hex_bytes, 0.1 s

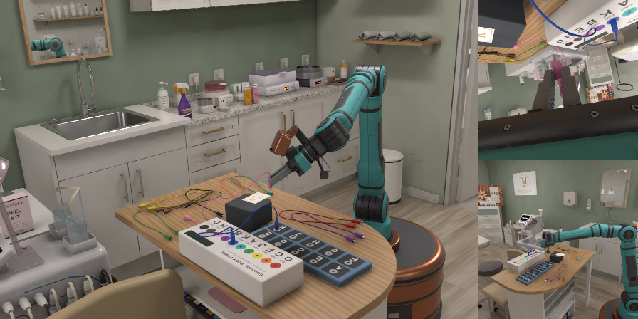R 74 539 1393, -81 59 -4, 5 0 -100, 12. Base. Camera 740, -2 32 95, 100 6 0

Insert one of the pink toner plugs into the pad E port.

8DF82685C81A7F2834FFF800800800
